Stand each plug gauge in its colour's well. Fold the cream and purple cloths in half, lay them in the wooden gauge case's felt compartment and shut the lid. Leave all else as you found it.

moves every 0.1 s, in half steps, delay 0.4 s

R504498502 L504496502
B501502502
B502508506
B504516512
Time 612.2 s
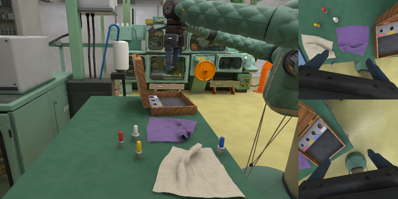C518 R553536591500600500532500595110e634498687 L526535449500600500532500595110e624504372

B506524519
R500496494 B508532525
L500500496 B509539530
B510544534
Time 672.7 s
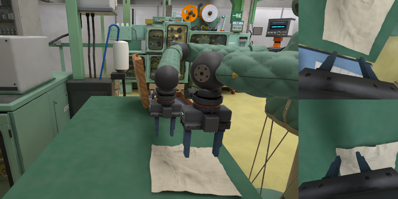C518 R518593416500600500600500508045e547524538 L538577360500600500600500508066e640513286

R522478500
hold
hold
hold
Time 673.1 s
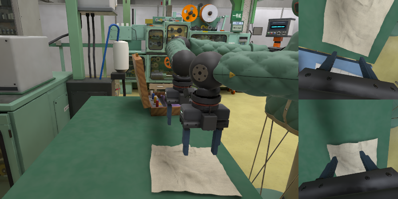C518 R533579414500600500600500507066e548516539 L538577363500600500600500506066e639513287

hold
hold
R504496502 L504496500
hold
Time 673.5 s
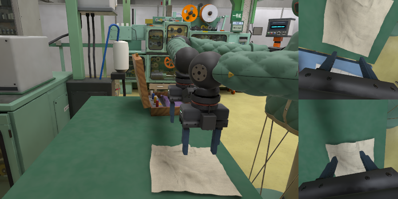C518 R534578413500600500600500507066e548515539 L537578363500600500600500506066e638513287

hold
hold
R512524498500506500500e498514488 L502524504500506500500
R520556498500510500500 L504556504498510500500e484516504
R522588496500512500500 L504590502498510500500e478524506
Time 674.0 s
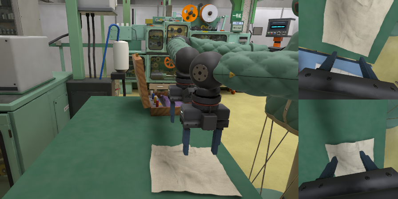C518 R534577413500600500600500507066e548515539 L538578363500600500600500506066e638513287

R516602498498510500500 L502602502500508500500e480526504
R512598500 L502598502e478528506
R506584502 L502580502e480524506
R504556502 L502556504
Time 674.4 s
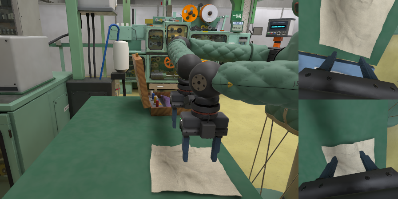C518 R537585413500600500600500502066e548516539 L538585363500600500600500502066e638514287

R504538502500500500484 L502534502500500502483
R502516502 L504516504
R502510500500500500490 L504508504500500500490
R500510498500500500490 L502508504500500498490
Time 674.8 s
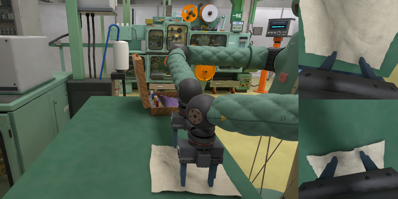C518 R538605412500600500600500499066e547527537 L538605363500600500600500499066e635519288

R500510498500500500490 L502508506500500500490
R500510496500500500490 L502508506500500500490
R500510496500500500490 L502508506502500500490
R500510498500500500490 L502508506502500500490
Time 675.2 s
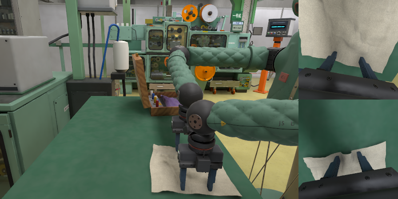C518 R539607412500600500600500499050e547529537 L538607363500600500600500499066e634520288

R500510496498500500490 L502508508502500500490
R502510498498500500490 L502508506500500500490
R502510498498500500490 L502508506500502500490
R502510498498500500490 L502508504502502500490
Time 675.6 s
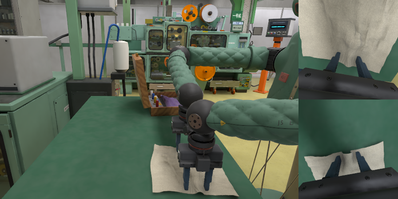C518 R539607412500600501600500499037e547529536 L538607364500600499600500499041e634520288

R502510500498500500490 L502508504502500500490
R502510500498500500490 L502508504502500500490
R502510500500500500490 L502508504500500500490
R502510500500500500490 L502508502500500500494
